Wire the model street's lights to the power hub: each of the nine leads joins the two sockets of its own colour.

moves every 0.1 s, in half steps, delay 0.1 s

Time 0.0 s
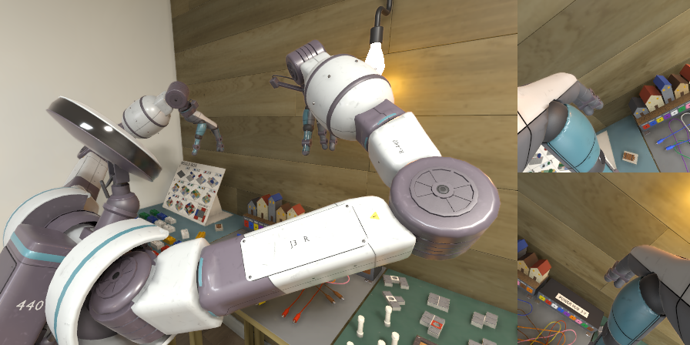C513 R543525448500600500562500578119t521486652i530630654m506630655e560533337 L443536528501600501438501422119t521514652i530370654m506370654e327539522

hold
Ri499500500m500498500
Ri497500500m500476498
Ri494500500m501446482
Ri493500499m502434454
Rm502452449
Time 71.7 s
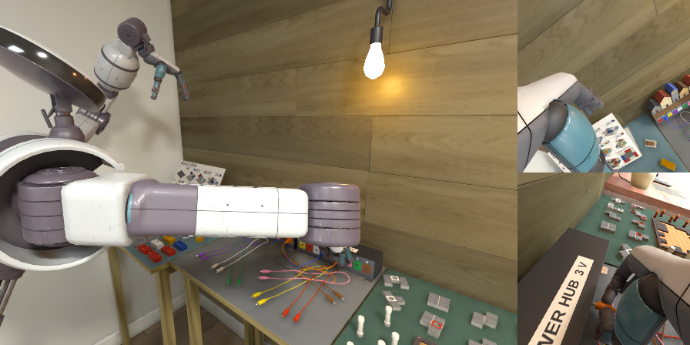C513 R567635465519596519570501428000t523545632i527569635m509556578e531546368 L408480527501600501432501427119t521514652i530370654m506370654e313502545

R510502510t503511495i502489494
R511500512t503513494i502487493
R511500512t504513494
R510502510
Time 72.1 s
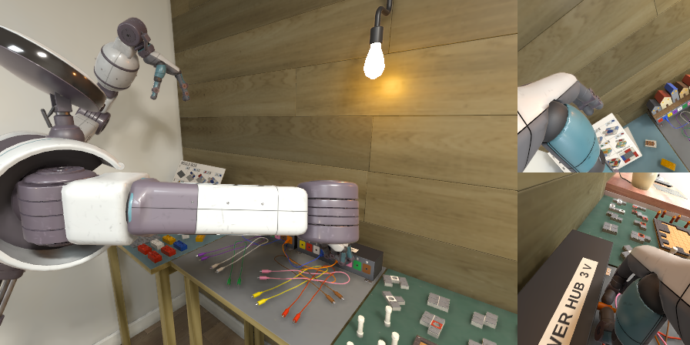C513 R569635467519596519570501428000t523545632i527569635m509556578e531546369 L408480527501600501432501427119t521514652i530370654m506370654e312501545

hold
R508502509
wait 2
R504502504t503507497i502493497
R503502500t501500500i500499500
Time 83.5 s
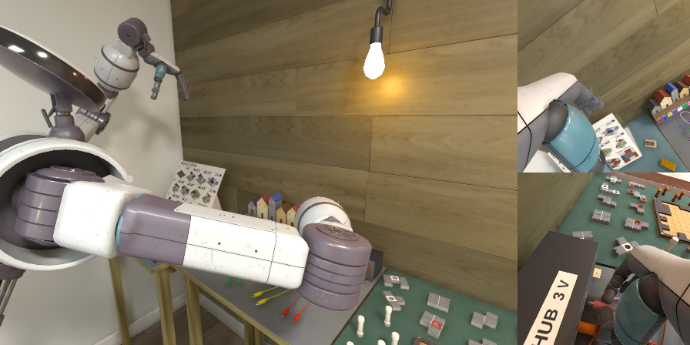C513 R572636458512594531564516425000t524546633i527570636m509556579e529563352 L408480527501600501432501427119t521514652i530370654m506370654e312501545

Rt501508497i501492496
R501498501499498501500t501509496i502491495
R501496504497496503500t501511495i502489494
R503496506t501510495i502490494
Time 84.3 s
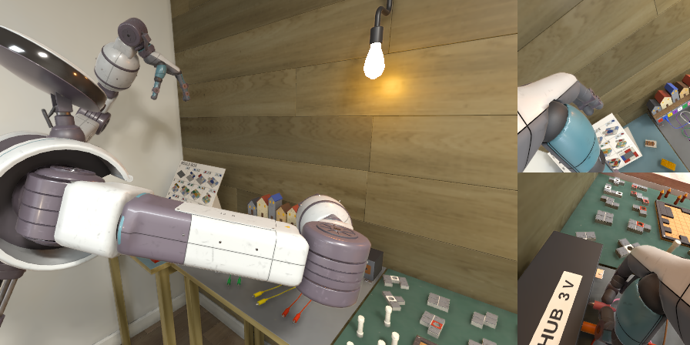C513 R572635459511595530565516426000t523546633i527571636m509556578e529562353 L408480527501600501432501427119t521514652i530370654m506370654e312502545

R505500506t502509496i502490495m500500501
Rt502510495i502489494
Rt503512494i502488493
Rt504513493i503487492
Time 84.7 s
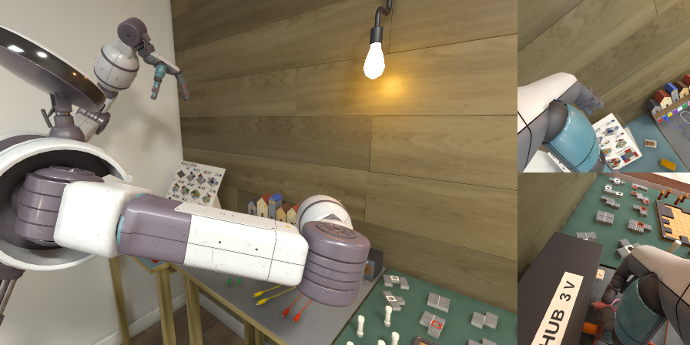C513 R572635460511595530565516426000t523546633i527571636m509556579e529562354 L408480527501600501432501427119t521514652i530370654m506370654e312501545

Rt504514493i503486492
hold
hold
hold
R501504499499500501500
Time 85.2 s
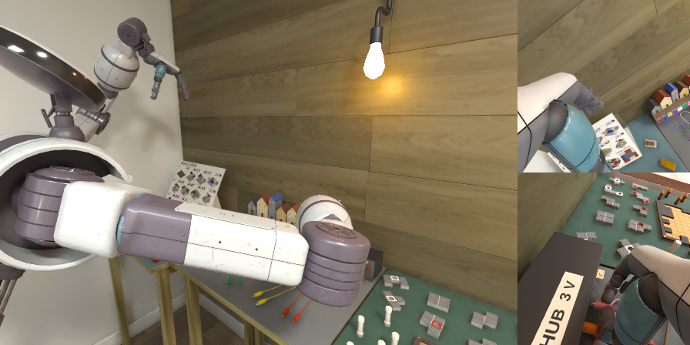C513 R572635460511595530565516426000t523546633i528571636m509556579e529562354 L408480527501600501432501427119t521514652i530370654m506370654e312501545

R499504493500498503500
hold
R503502500499500501500t503512494i501487493
R504500504t502508496i500491495m500500499
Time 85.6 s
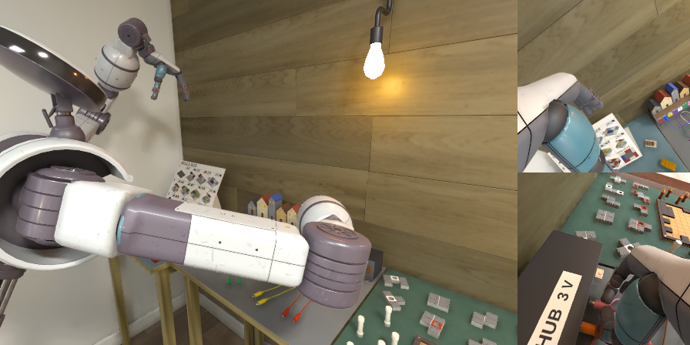C513 R572636459509595530566517426000t524546633i528570636m509556579e529562352 L408480527501600501432501427119t521514652i530370654m506370654e312502545

R504500507t502506498i501493497
Rt503507497i502492496
R504502507
Rt503508497i502491495
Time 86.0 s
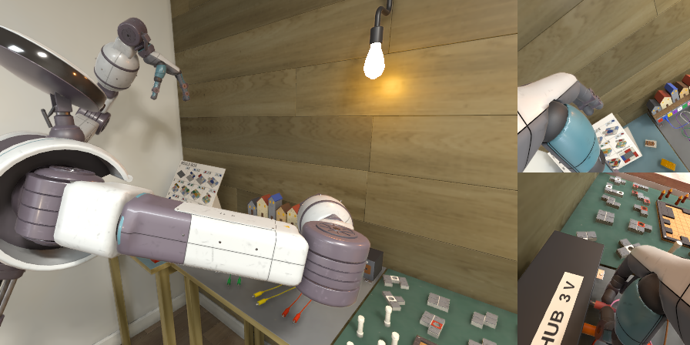C513 R573635459509595529565516426000t523546633i527571636m509556578e529562353 L408480527501600501432501427119t521514652i530370654m506370654e312501545

Rt503509496i501489494m500500501
Rt504511495i502488493
Rt504512494i503487492
Rt504513493i503486491
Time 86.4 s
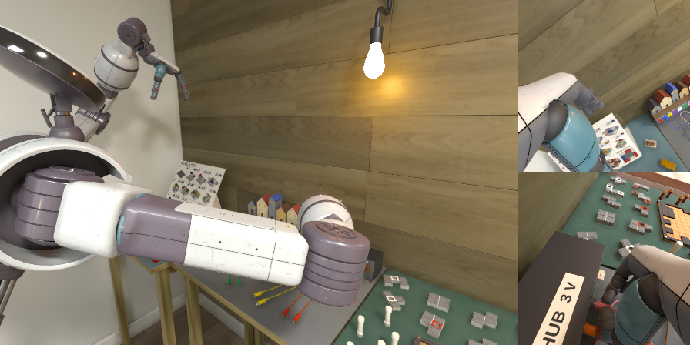C513 R573635459509595529565517426000t523546633i527571636m509556579e529562354 L408480527501600501432501427119t521514652i530370654m506370654e312502545

Ri502485491
hold
R497504497500498500500t504513494
R489504488499494499500
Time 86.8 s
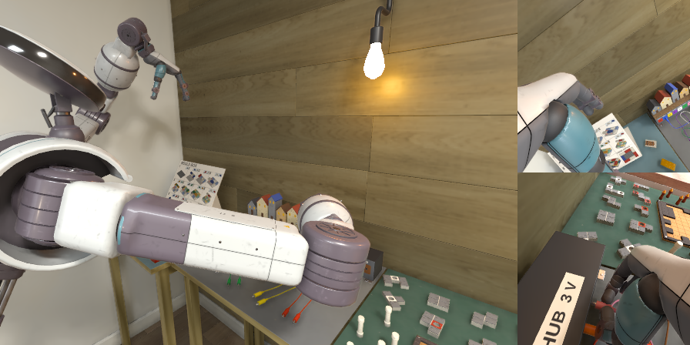C513 R573635459509595530565517426000t523546633i527571636m509556579e529562354 L408480527501600501432501427119t521514652i530370654m506370654e312502545

R480502478499492499500
R473494471500490497500t503509496i502489494m500500499
R473490468500490497500t502505498i501493496
R476488474500490500500
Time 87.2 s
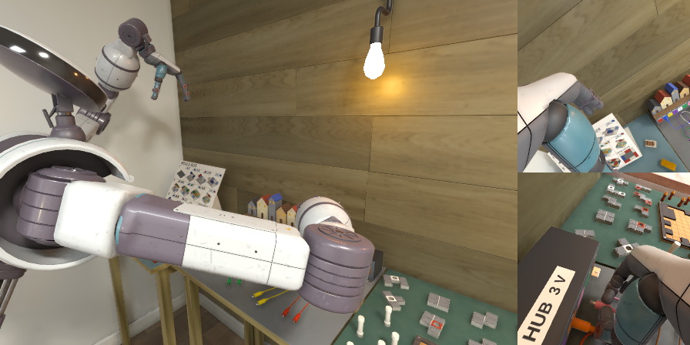C513 R570635456509595530569516430000t524546633i528570636m509556579e528562348 L408480527501600500432501427119t521514652i530370654m506370654e312502545

R485490484500494500500t502507497i501492495
Rt502506497i501493496
hold
hold
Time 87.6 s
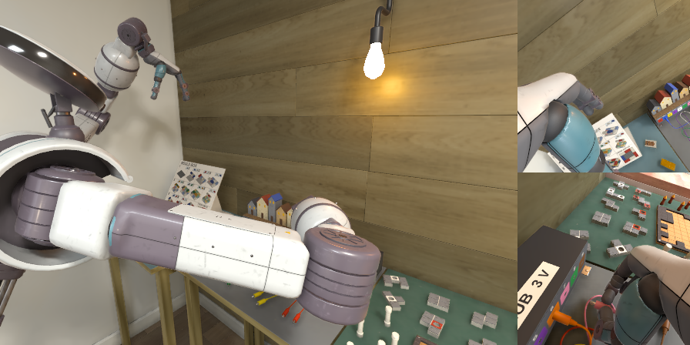C513 R566633452508595530573515433000t525546633i527570636m509556578e528560343 L408480527501600501432501427119t521514652i530370654m506370654e312502545

Rm500500501
hold
hold
hold
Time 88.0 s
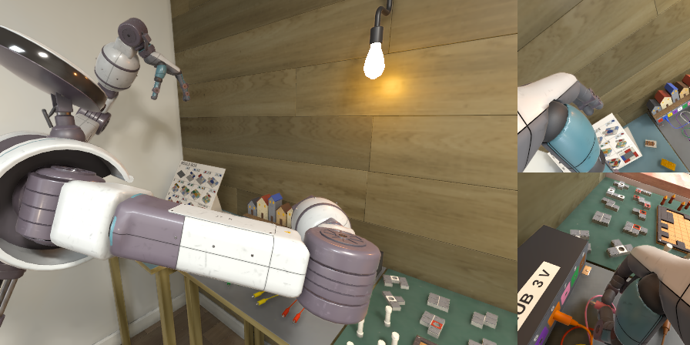C513 R566634452508595530573515433000t525545633i527570636m509556579e528560343 L408480527501600501432501427119t521514652i530370654m506370654e312502545

hold
hold
R511502512500498500500
R520504525
R527504532501498499500e505498528
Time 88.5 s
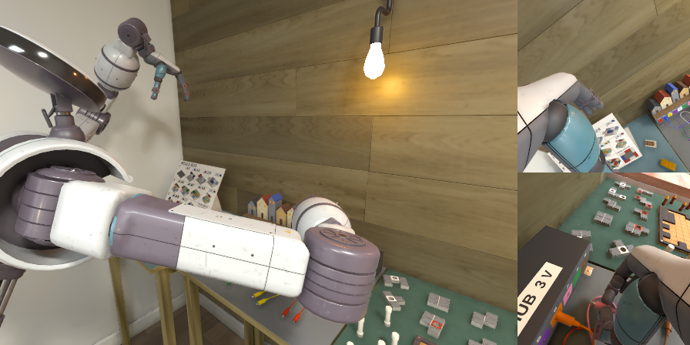C513 R567634454508595530573515434000t525545633i527570636m509556579e528560343 L408480527501600501432501427119t521514652i530370654m506370654e312501545

R526504528501498499500
R516500518
hold
R500498500
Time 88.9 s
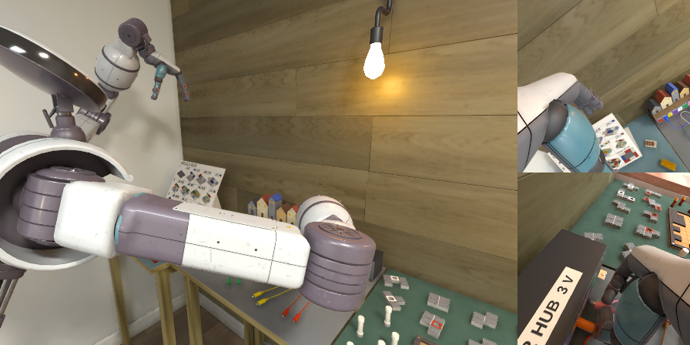C513 R572634459508595531574515435000t525545633i527570636m509556579e529560349 L408480527501600501432501427119t521514652i530370654m506370654e313502545

hold
hold
hold
R504502502
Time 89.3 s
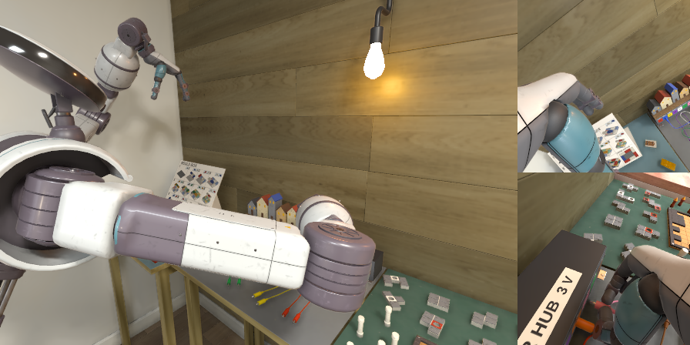C513 R571634458508595531574515434000t525545633i527570636m509556579e529560349 L408480527501600501432501427119t521514652i530370654m506370654e313502545

R507502504500498500500
R505502506
R504500507
R505500506
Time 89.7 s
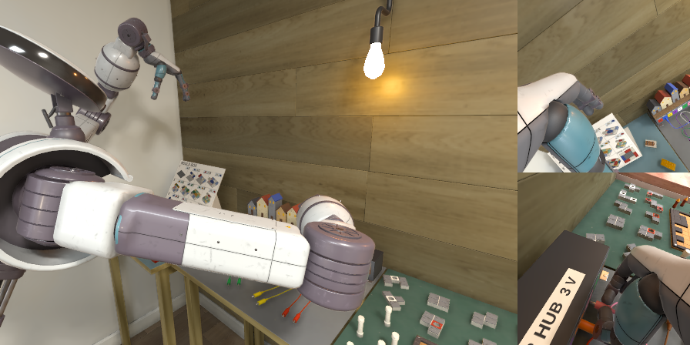C513 R572635459507595531575515435000t525545633i527570636m509556579e529561349 L408480527501600501432501427119t521514652i530370654m506370654e313502545

R505500506
R504500504
R504500504t501508497i502492496
Rt501509496i502491495
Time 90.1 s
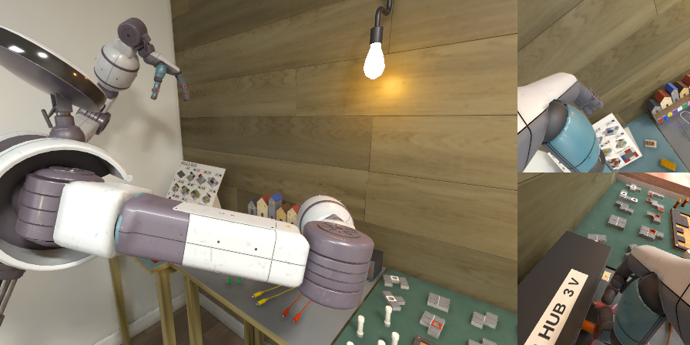C513 R573635460508595531575515435000t525545633i527570636m509556579e529561350 L408480527501600501432501427119t521514652i530370654m506370654e313502545

Rt501511495i502489494
R503500503t502512494i502488493
Rt502513493i502487492
Rt502514493i502486491
R505502506
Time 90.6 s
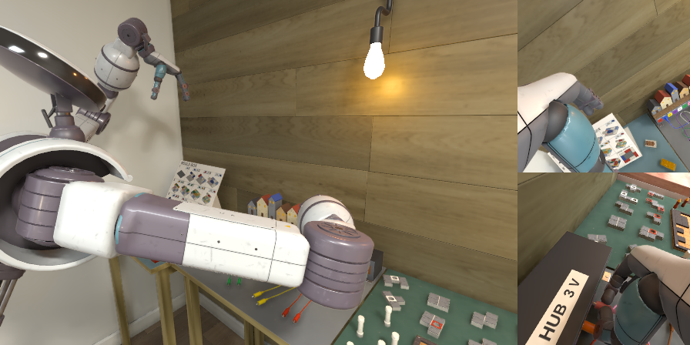C513 R573634460508595531574515435000t525546633i528570636m509556579e529561350 L408480527501600501432501427119t521514652i530370654m506370654e313502545

R507502507501500499500
R508502512503500497500
R509500513503500497500
R511500515
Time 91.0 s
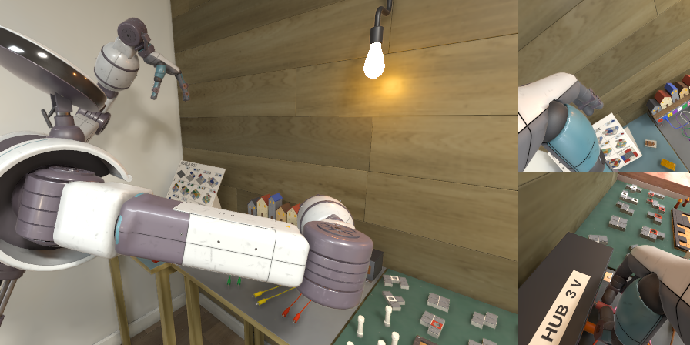C513 R574635461509594532575515435000t523546633i527570636m509556579e529561351 L408480527501600501432501427119t521514652i530370654m506370654e313502545

R509502513501500499500
hold
hold
hold
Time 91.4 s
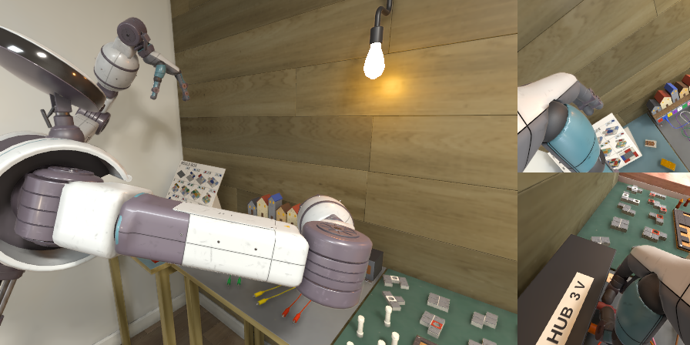C513 R575634462510594533575515435000t523546633i527570636m509556579e529561351 L408480526501600501432501427119t521514652i530370654m506370654e313502545

hold
R504500504t502507497i501492496
R500500500t501500500i500499500
Rt500499500i500501500
R497502500t500499500
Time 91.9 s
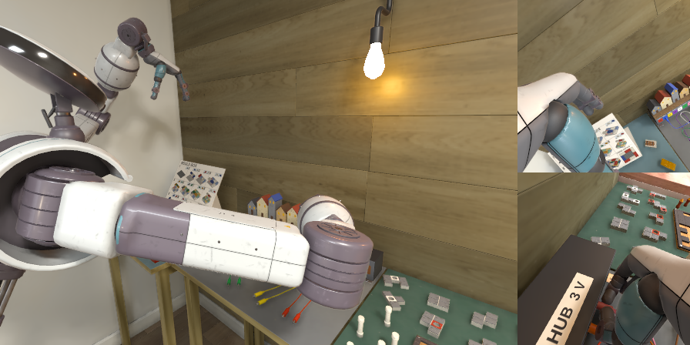C513 R575634462510594533575515435000t523545633i527571636m509556579e529561351 L408480527501600501432501427119t521514652i530370654m506370654e312502545

R495502494t500499500i500501500
R488502487t500498500i500501500
R485500481t500495500i500504500
R486500483
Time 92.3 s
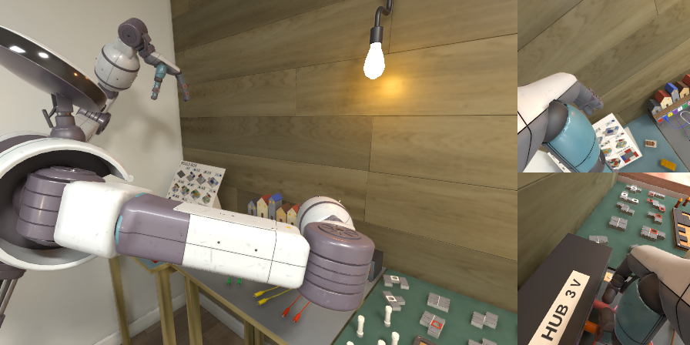C513 R573634460510594533575515435001t523543633i527573636m509556579e529561349 L408480527501600500432501427119t521514652i530370654m506370654e312502545

R492500488t500498500i499503500m500499503
Rt501500500m500499507
Rm500500507
Rm500500508
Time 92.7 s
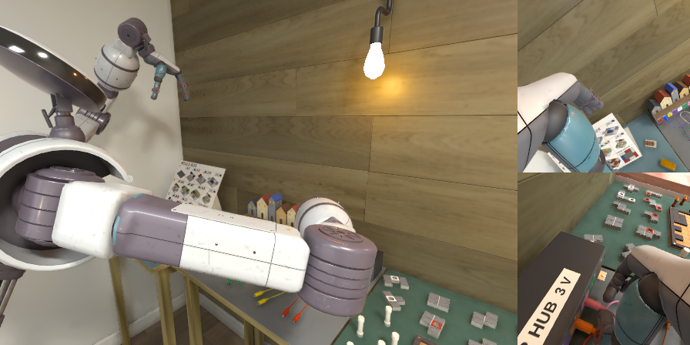C513 R572634458510594533575515435004t523541633i526576636m509555584e528561347 L408480527501600501432501427119t521514652i530370654m506370654e312502545

R499498501t501499500i500501499m500500507
R496494496t501498500i500502499m500499506
R490490490
R481484479i500501500
